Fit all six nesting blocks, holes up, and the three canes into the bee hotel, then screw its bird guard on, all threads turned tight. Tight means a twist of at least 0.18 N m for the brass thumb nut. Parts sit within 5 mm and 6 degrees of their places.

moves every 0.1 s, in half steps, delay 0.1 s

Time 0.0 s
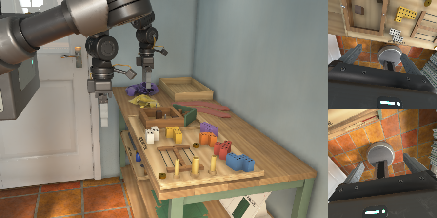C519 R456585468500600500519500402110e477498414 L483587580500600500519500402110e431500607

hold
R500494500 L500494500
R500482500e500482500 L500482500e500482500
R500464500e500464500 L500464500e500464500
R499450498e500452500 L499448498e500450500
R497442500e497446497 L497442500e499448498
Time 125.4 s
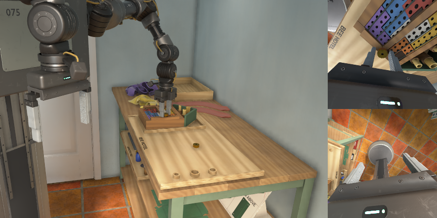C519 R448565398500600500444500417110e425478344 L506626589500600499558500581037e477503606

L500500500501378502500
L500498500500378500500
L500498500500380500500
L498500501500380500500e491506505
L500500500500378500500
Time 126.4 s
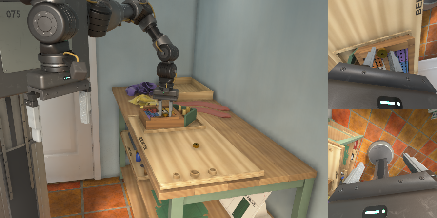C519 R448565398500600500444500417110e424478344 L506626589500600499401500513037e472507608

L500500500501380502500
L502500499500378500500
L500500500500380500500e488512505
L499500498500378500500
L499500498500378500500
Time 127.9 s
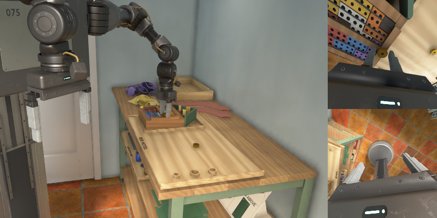C519 R448565398500600500444500417110e424478344 L506626589500600500556500417030e466514610

L500500500500502500492
L500500500500508500500
L500500500500546500500
L500500500500590500500
L500500500500618500500e507488499
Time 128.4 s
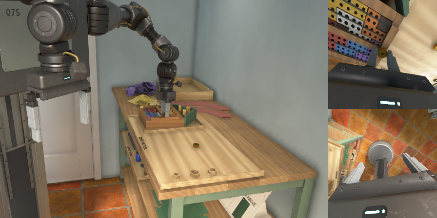C519 R447565398500600500444500417110e424478344 L506626589500600500539500408026e466514610

L500500500499622498500
L500500500499622498500
L500500500500624500500
L500500500500622500500e510490497
L500500500500624500500
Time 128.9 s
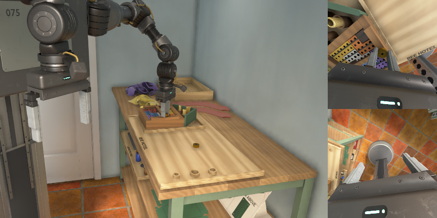C519 R447565398500600500444500417110e424478344 L506626589500600500441500420026e470510609

L500500500500622500500
L500500500500622500500e510490497
L500500500499624498500
L500500500499624498500
L500500500499624498500e507490496
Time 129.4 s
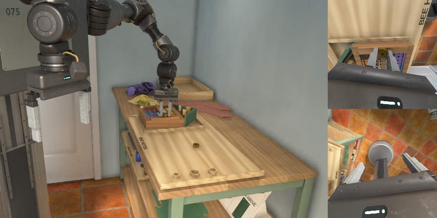C519 R448565398500600500444500417110e425478344 L506626589500600499401500511026e472508608

L500500500502622499500
L500500500500622497500
L500500500499624498500e507494496
L499500498500622500500
L500500500500622500500
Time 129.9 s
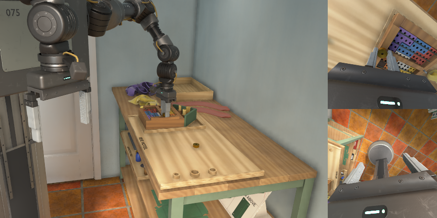C519 R447565398500600500444500417110e424478344 L506626589500600500459500591026e475506607

L500500500499624498500e507492496
L500500500499624498500
L500500500500622500500
L500500500500622500500e507496496
L500500500500622500500
